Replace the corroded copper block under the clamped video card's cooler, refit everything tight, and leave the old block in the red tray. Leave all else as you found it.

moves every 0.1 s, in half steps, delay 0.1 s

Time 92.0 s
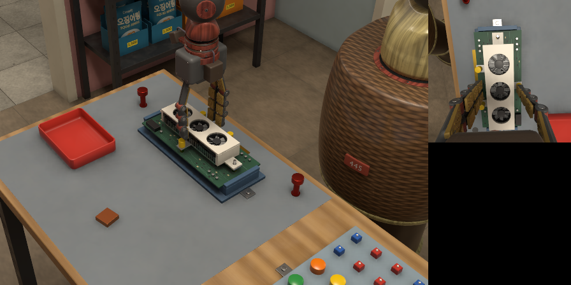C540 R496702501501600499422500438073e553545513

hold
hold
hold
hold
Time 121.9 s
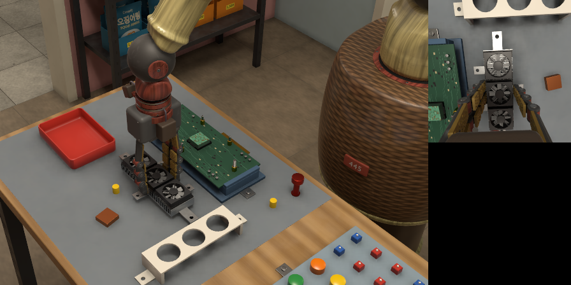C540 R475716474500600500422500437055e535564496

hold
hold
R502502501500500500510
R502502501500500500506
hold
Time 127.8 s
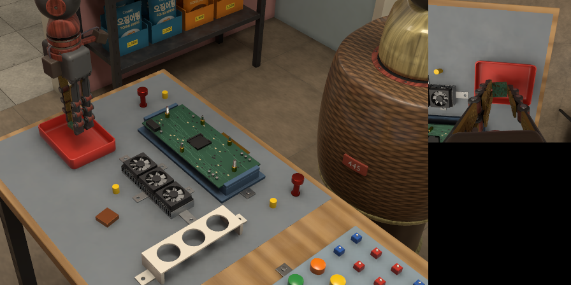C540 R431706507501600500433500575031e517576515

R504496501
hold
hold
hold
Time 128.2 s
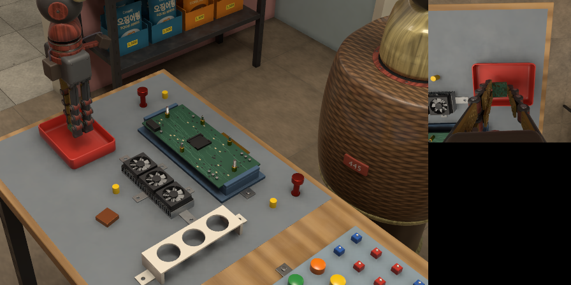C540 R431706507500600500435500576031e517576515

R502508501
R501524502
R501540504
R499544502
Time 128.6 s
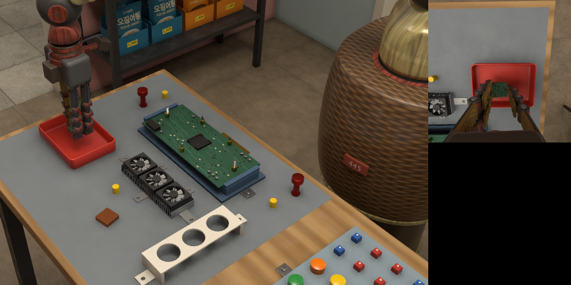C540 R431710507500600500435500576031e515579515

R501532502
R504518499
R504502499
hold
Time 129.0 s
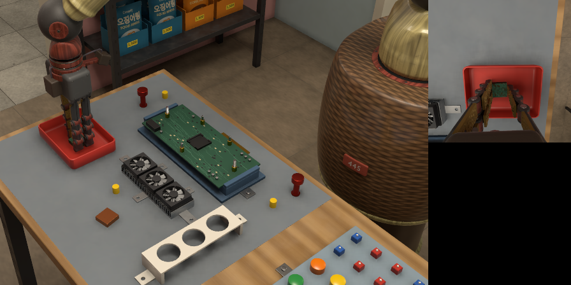C540 R430716507500600500435500576031e514582514

hold
R502500501500500500516
hold
hold
hold
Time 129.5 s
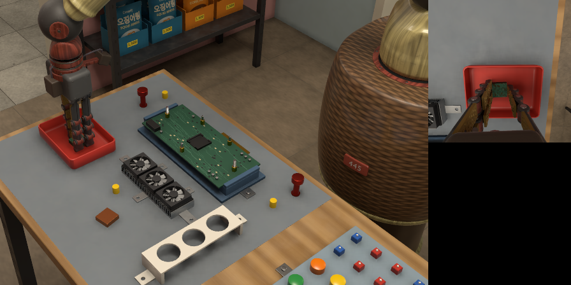C540 R430716507500600500435500576031e514583515

hold
hold
hold
hold
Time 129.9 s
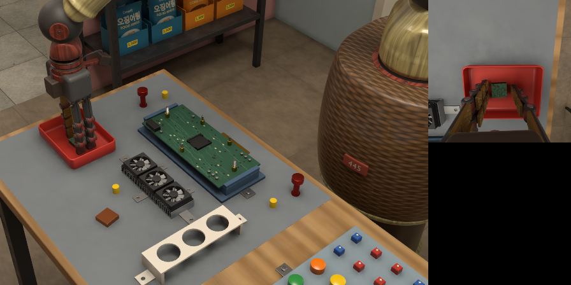C540 R430717507500600500435500576047e514583515

R504490499
R504462499
R505434496500496500500
R510428477500474500500
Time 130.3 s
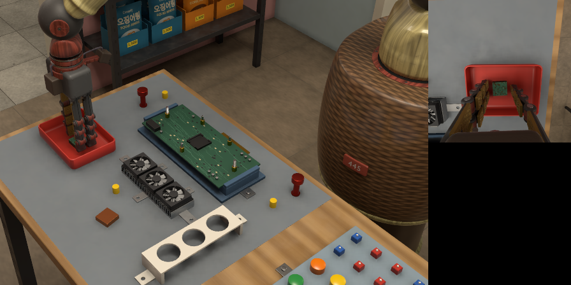C540 R430711507500600500434500575047e516578515

R524450452500450500500
R538476419500428500500
R546490396500416500500
R553496382499412498500
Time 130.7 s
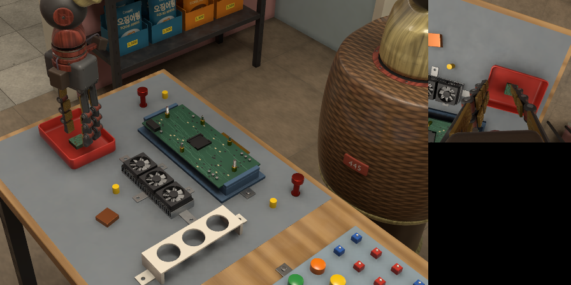C540 R437705493500600500408500539047e520572507

R553496382500412500500
R555496383500412500500
R554498386500412500500
R551508389499412498500
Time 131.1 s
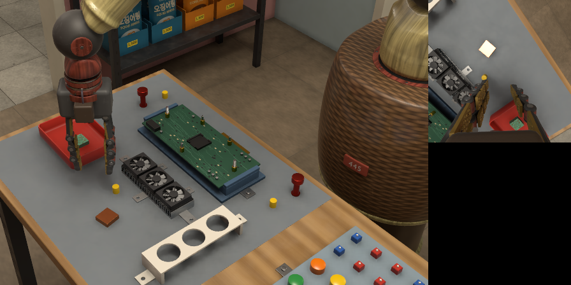C540 R445705472500600501401500486047e525570498

R545526401499412498500
R531538431498420499500
R517538464498432501500
R508522490498460501500
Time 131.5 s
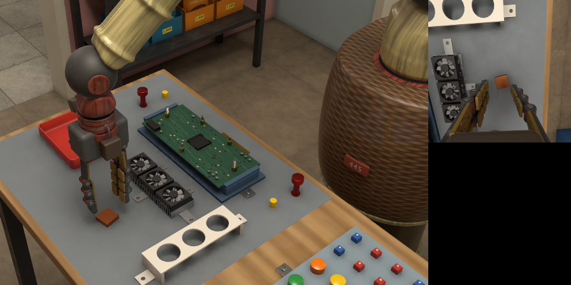C540 R453712454500600501428501430047e527574486

R504506499498484501500
R502496501
hold
hold
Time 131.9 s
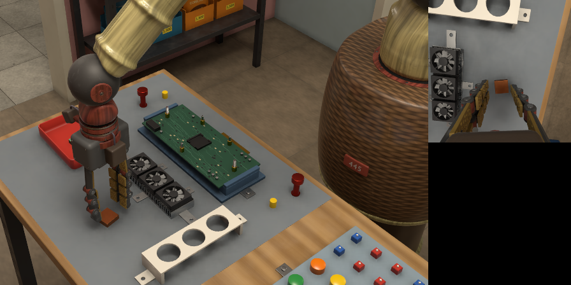C540 R453713454500600500434500425047e527575486

R499508498500498500500
R499520496500496500500
R499522496500494500500
R501514498500494500500
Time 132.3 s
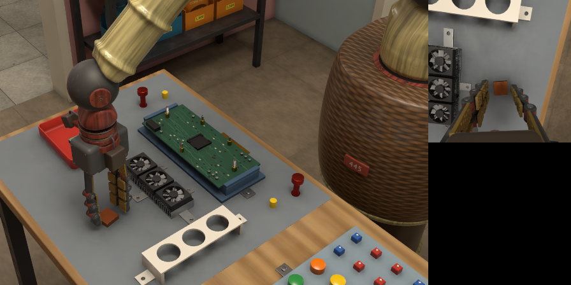C540 R453716453500600500435500424047e526577486

hold
R504498501501498502500
hold
R502496499500500500473
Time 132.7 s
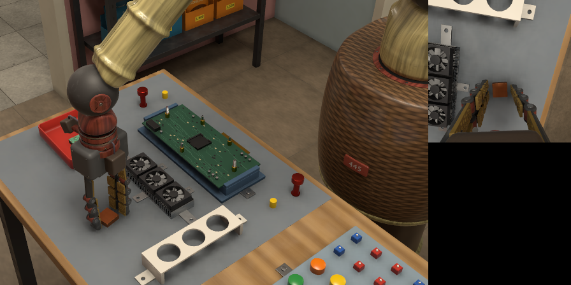C540 R453717453500600500437500422047e525578485

R502498499
hold
hold
hold
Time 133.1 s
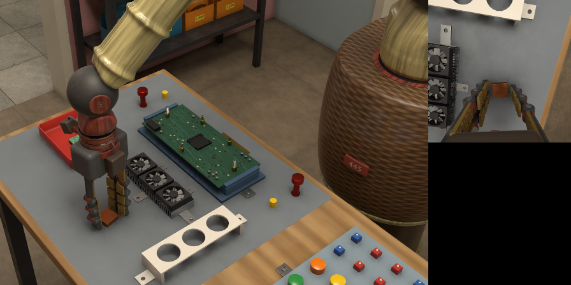C540 R452718453500600500437500422036e525578485

hold
hold
hold
hold
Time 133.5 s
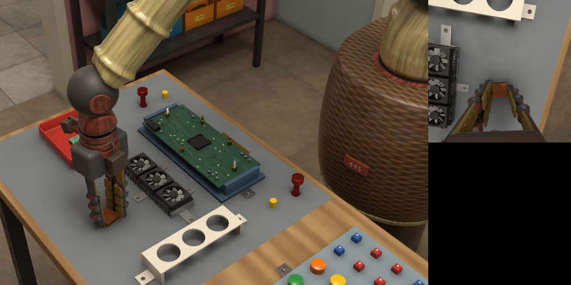C540 R453718453500600500437500422031e525578485

hold
R502482499
R504468501
R511442509501502502500
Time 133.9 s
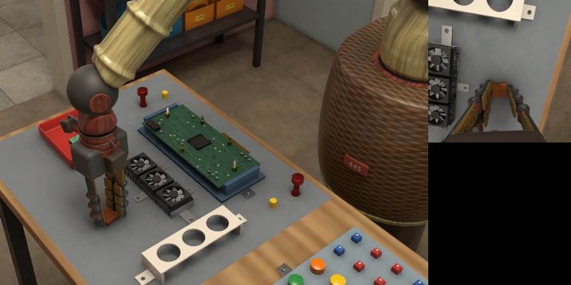C540 R452715453500600500437500422031e526577486

R523426523500504500500
R539424543500508500500
R559440563499510498500
R572464580500510500500
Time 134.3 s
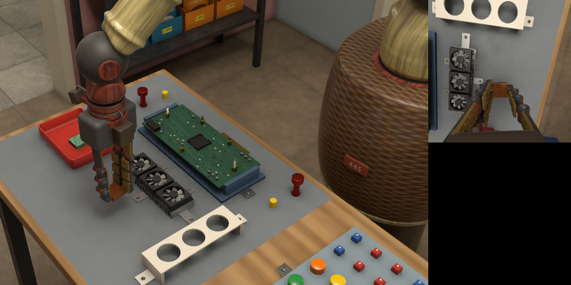C540 R458704459500600500434500425031e531567489

R574476583502508499500
R579490586501508498500
R579494584501510498500
R579498586501510498500
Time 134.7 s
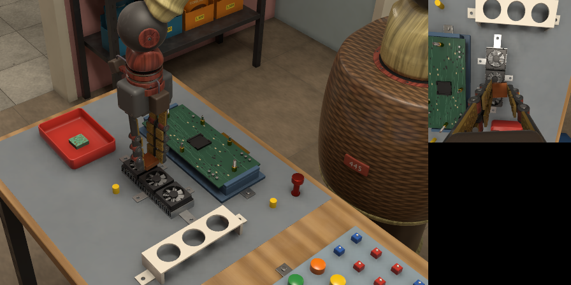C540 R475700478500600499429499430031e543553501

R579496586502510499500
R579498586502508499500
R574500583502508499500
R562512566501508498500
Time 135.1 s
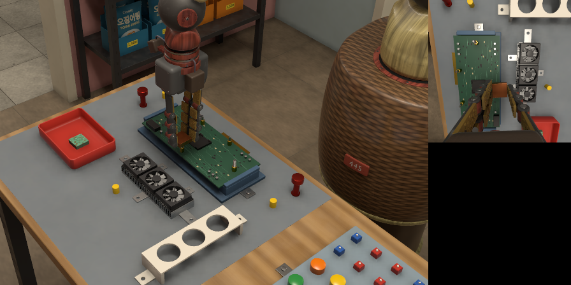C540 R490700495500600500425499434031e551547510

R544524546502508499500
R523532525
R508530508
R502518501500500500500
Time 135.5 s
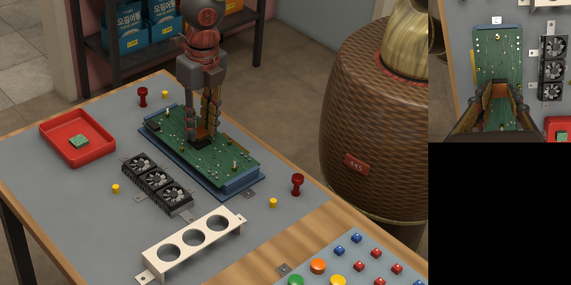C540 R496706501500600500422500437031e550548512

hold
hold
hold
hold
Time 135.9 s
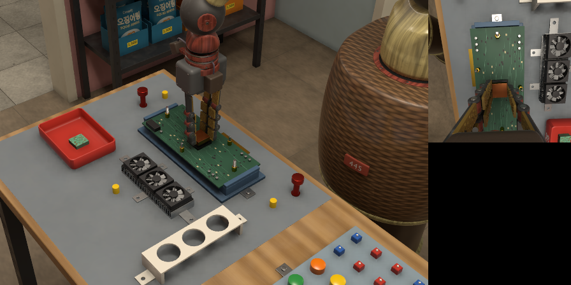C540 R496707501500600500422500437031e550549512

hold
R499498498
R499500498
R502502499
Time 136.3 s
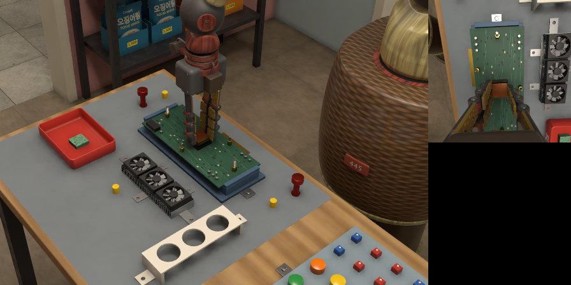C540 R495708501500600500422500437031e549549512

R504504501
R504504501
hold
R502500499
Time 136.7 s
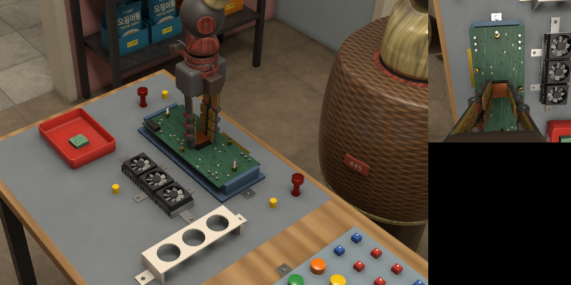C540 R496709501500600500422500437031e549550511

hold
hold
R502500499500498500516
hold
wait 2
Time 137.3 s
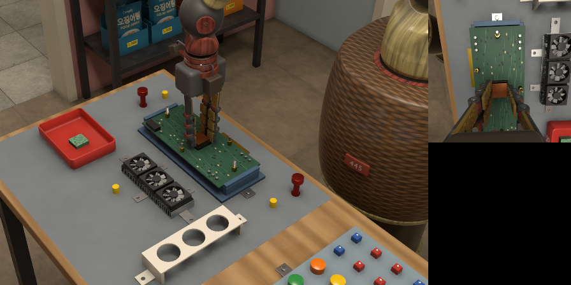C540 R496709501501600500423500436031e548550511

hold
hold
hold
hold
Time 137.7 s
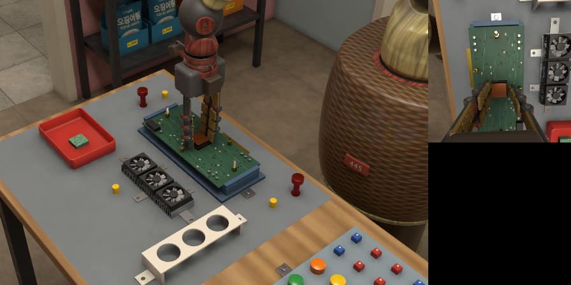C540 R495709501500600500423500436045e548550511

R502480501
R502452501
R495438491501500502514
R487446476
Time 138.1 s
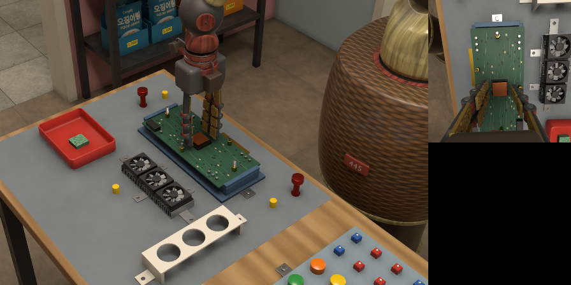C540 R495704501500600500423500436047e553546512

R471468456500502500500
R451482435
R441496421
R437502413
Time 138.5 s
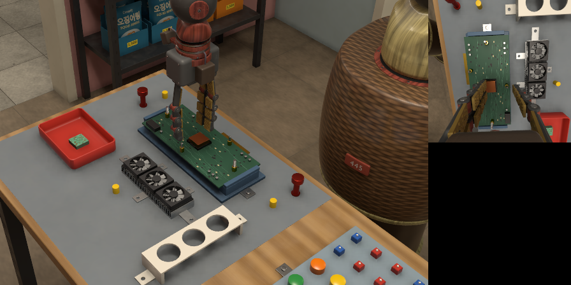C540 R490698493500600500422500437060e552546509

R443514420
R453528432
R466538451
R482540472
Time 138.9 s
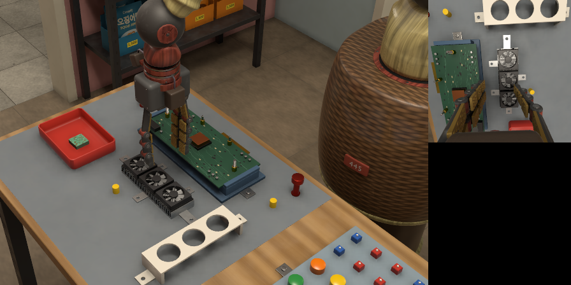C540 R476703476501600501422501437061e541556498

R495528489
hold
hold
hold
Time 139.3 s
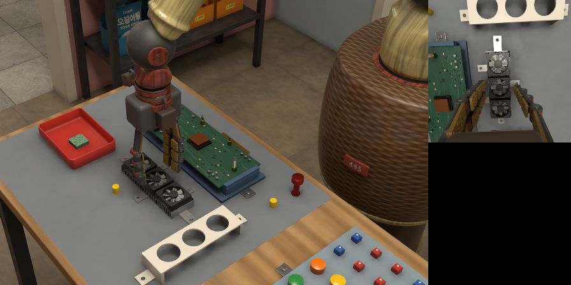C540 R475708473500600500422500437061e539558497

hold
R501522502
R501542504
R503546503
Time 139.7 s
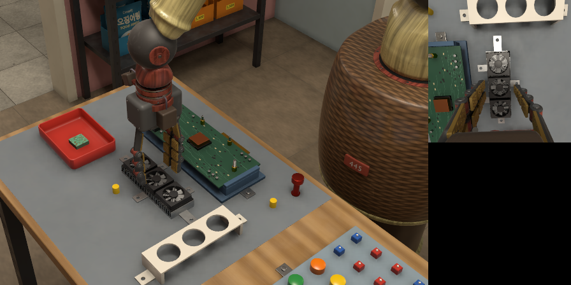C540 R475709473500600500422500437061e538559497

R502528499
R504512499
R504502501
hold
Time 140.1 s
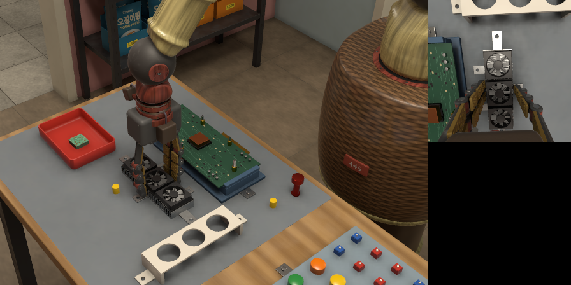C540 R475717474500600500422500437061e535564496

R502496501500502500485
hold
hold
hold
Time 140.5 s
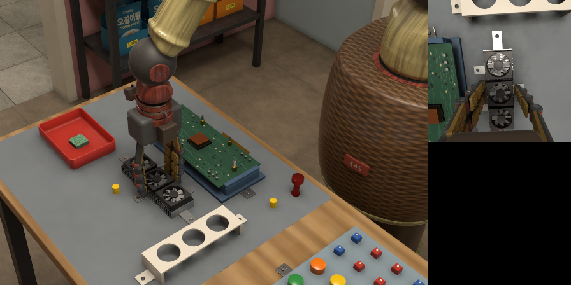C540 R475717474500600500422500438061e535564496

hold
hold
hold
hold
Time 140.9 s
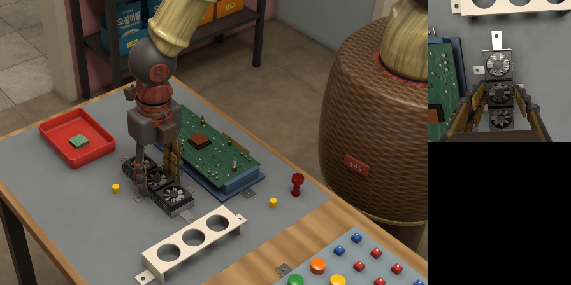C540 R475717474500600500422500438055e535564496

hold
hold
R502462499
R502430501
R506408507
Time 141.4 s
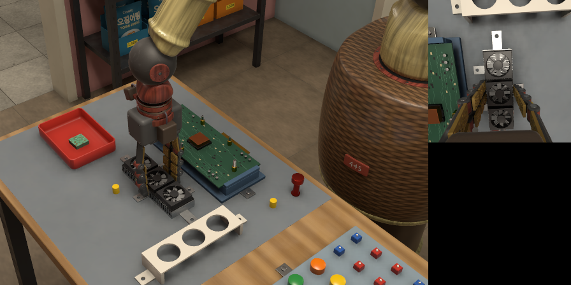C540 R475715474501600500422501438055e536563496

R520414519
R531428539
R544446554
R554466568
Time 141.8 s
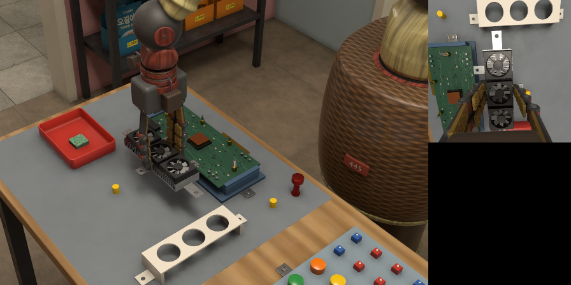C540 R479698479500600500422500438055e547549503

R560478575
R560488577
R557498572
R547510558502498499500
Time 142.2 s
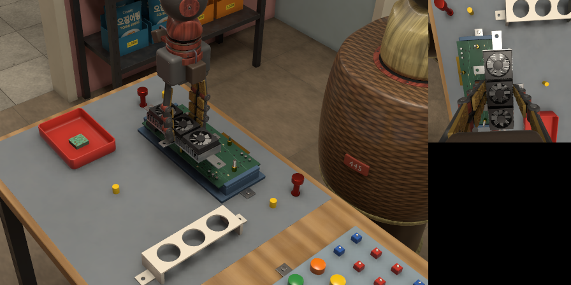C540 R490695494500600499422499438055e555543511

R533520539
R518522520
R508518506
R502508501
